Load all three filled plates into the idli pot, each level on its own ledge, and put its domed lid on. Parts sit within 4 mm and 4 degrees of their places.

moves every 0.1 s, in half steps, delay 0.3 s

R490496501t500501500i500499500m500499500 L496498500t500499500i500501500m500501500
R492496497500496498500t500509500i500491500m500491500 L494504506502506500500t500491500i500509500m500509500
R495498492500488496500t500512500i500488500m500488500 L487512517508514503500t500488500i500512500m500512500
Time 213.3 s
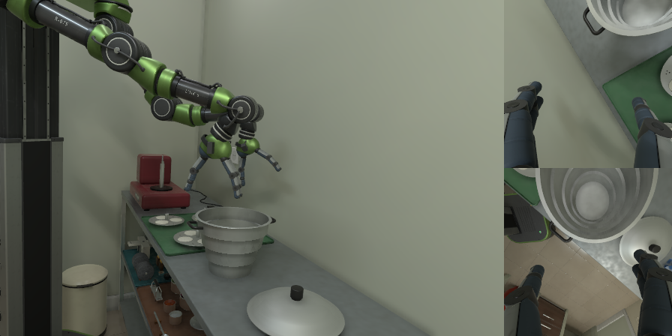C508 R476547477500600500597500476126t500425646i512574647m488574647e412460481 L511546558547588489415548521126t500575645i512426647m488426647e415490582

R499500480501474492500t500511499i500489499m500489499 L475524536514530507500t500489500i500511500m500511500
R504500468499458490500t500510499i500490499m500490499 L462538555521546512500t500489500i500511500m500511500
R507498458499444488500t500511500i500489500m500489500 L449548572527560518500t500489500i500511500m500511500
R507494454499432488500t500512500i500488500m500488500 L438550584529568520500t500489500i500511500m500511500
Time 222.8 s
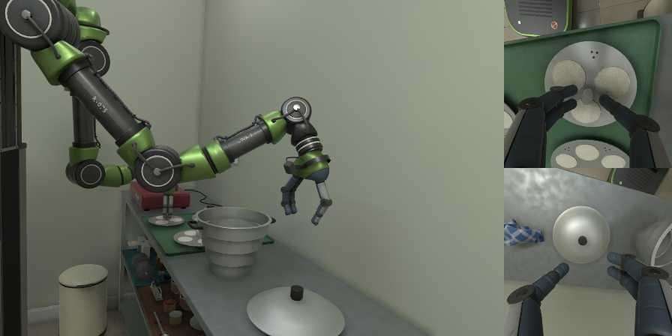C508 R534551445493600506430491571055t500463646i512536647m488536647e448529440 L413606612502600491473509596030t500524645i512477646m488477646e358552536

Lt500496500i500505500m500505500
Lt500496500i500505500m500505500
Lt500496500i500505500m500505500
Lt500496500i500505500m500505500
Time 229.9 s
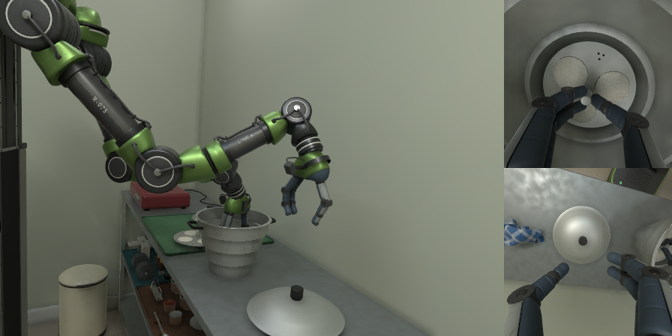C508 R534551445493600506430491571055t500463646i512536647m488536647e448529440 L491594507494600495577508564004t500512644i512491646m488492646e398542523

hold
hold
L499500502500498500500t500496499i500505498m500503499
L499500502500496500500t500501500i500501500m500501500
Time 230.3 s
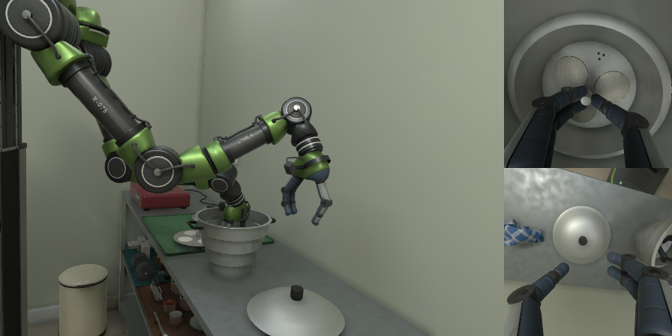C508 R534551445493600506430491571055t500463646i512536647m488536647e448529440 L491598507494600495577508564004t500512644i512491646m488492646e398542523

L499500502500494500500t500502500i500498500m500498500
L497500501500494500500t500503500i500497500m500497500
L497500501500494500500t500503500i500496500m500496500
L497496501500494500500t500508500i500490500m500489500
L497484501t500511501i500484500m500483500
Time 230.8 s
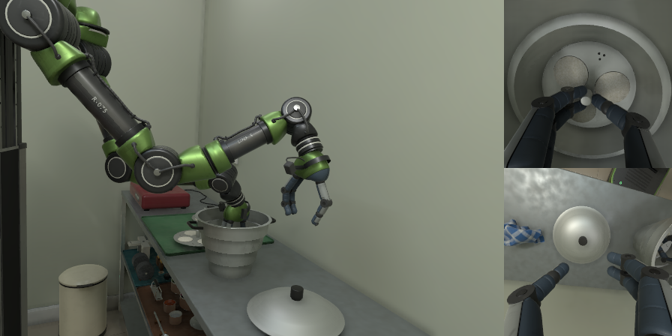C508 R534551445493600506430491571055t500463646i512536647m488536647e448529440 L491598507494600495575508565006t500514645i512490646m488491646e398542523

L496468502i500488500m500486500
L495444504500498500500t500506500m500493500
L493424510500496500500t500503500i500499500
L487408520500492500500m500500501
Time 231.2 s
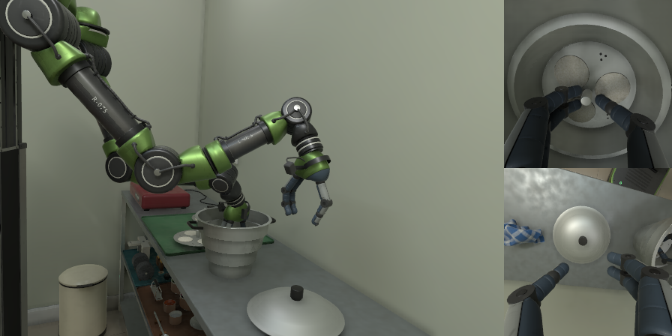C508 R534551445493600506430491571055t500463646i512536647m488536647e448529440 L491598507494600495573508568024t500521645i512480646m488481646e398541523

L478402533500490500500
L467402545500488500500
L459404557499486502500
L457414565499486502500
